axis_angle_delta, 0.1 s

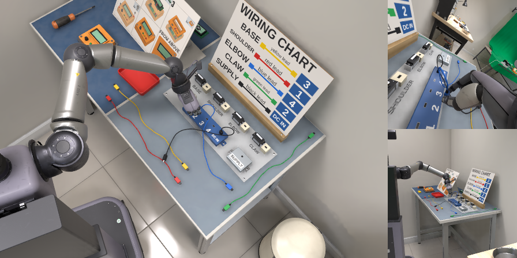R 169 -591 93, -1 -25 -97, -100 3 0, 3, tips 13 28 105, 13 48 106, 5 38 53, -8 36 47. Base. Camera -395 -319 1286, 38 -18 -91, -38 -93 2

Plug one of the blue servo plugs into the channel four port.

position: -3.0 -2.5 -0.1; rotation: -0.74 -0.04 0.67 17.6; gripper: 0.0; thumb: 0.2 1.3 -0.4; index: 0.2 -1.2 -0.4; middle: 0.0 0.0 0.0; ring: -0.1 -0.1 0.1
base: 0.0 0.0 0.0
